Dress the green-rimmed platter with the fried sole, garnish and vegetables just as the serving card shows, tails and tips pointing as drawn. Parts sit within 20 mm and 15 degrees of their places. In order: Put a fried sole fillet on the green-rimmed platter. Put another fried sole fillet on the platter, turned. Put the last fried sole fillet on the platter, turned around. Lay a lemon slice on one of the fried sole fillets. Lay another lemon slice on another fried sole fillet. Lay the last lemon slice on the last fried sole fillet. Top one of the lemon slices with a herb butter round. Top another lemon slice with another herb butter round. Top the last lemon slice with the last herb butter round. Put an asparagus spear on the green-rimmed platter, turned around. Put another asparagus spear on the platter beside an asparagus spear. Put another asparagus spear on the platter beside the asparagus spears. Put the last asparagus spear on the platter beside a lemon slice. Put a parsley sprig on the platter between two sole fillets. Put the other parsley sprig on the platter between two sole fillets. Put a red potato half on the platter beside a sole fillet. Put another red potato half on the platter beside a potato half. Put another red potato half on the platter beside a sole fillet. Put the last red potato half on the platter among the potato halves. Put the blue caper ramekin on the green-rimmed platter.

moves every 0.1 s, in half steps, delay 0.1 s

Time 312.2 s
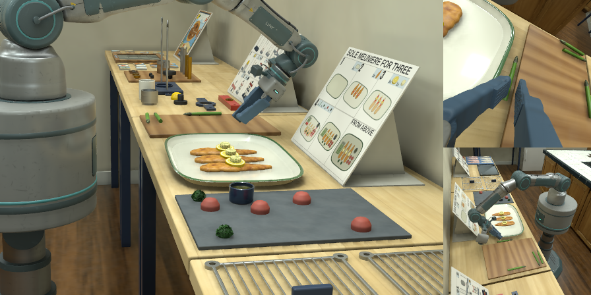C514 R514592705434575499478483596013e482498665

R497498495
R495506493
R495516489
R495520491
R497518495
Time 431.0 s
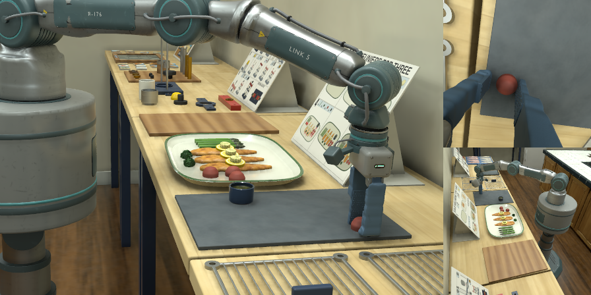C514 R565602531498600508483492598045e485513569

hold
hold
R494496502500500500485
hold
hold
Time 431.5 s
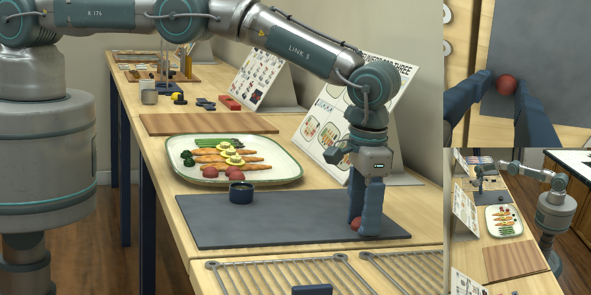C514 R565602531498600508483492598034e485512569

hold
R496498504500500498492
hold
hold
R494496502500500500504
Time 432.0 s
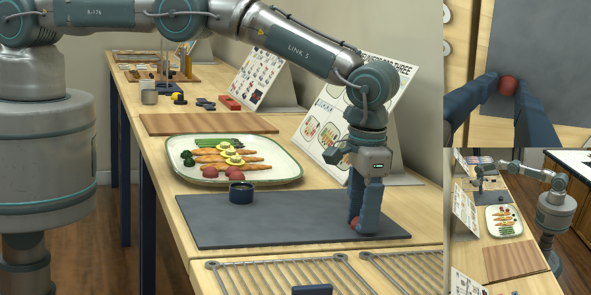C514 R565602531499600508483491598033e485512569

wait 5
R496474502
R494450504500502500500
R482424516500512500500
R466418532500524500500
R450434552500540500500
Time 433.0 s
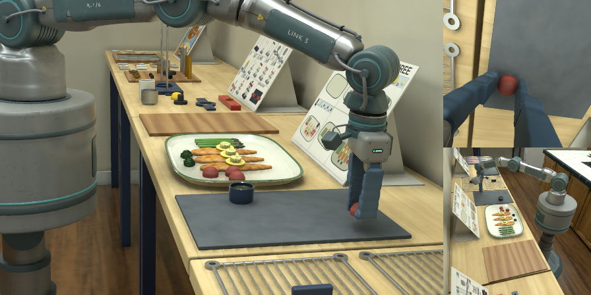C514 R563591533499600508489492599033e482493571

R436466566502552502500
R426486575502560502500
R421492578501566502500
R418496581500568500500
R418496581500568500500
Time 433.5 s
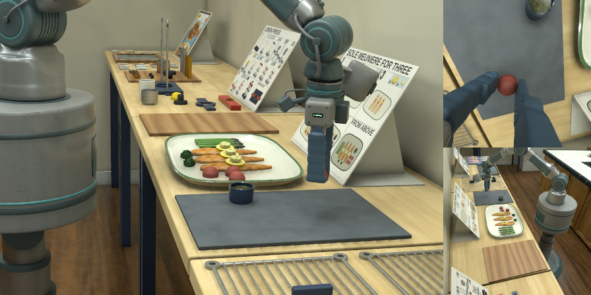C514 R545585552504600508542492590033e471462582

R419496581501566502500
R418498582501566501500
R419498582502568501500
R420496582501568503500
R419498579501566503500
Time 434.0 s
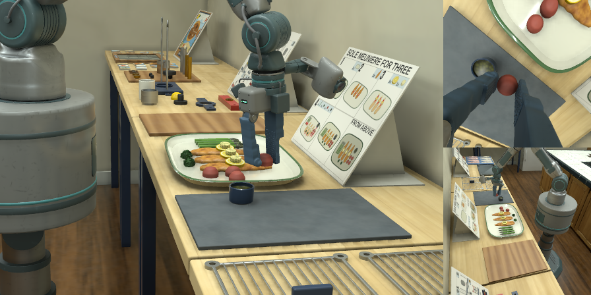C514 R524585573509600504588491547033e460445594

R419502579500566502500
R427520572500560500500
R439542559502550502500
R461558538502534502500
R481562518500516502500
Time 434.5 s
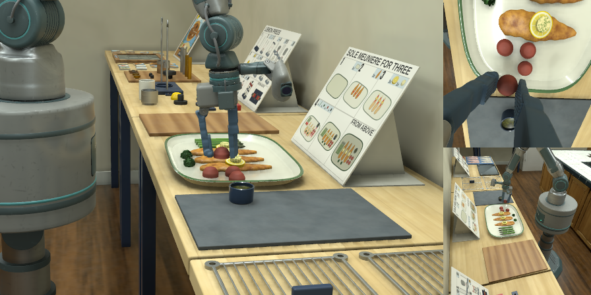C514 R505591592509600500599491495033e460443602

R493552506
R496536501
R496518501499500498500
hold
hold
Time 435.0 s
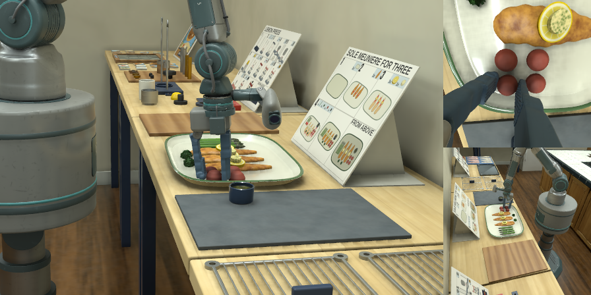C514 R504602593509600499599491491033e466449601

hold
hold
R500498500
R502498499
hold
hold
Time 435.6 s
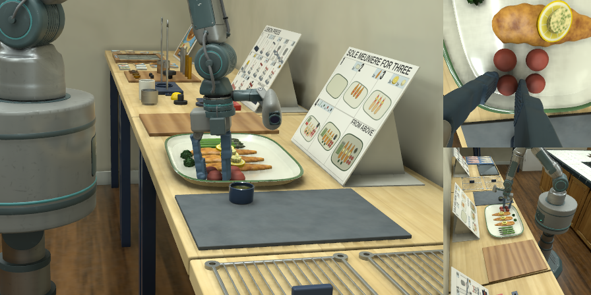C514 R505602593509600499599491491033e466449601

R498498501500500500510
R498498501500500500507
R498496501
hold
hold
hold
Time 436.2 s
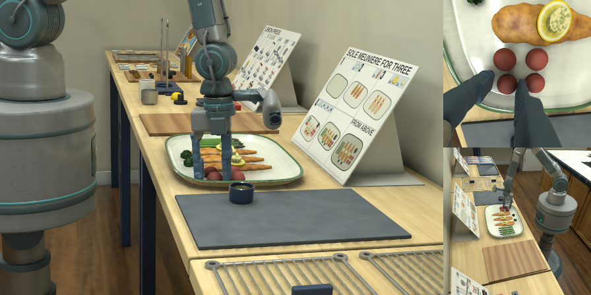C514 R505602593508600499599492491040e466449601

R498496501
R498480499
R499458496500496500500
R510442475500480500500
R525438446501458502500
R539454420500442502500
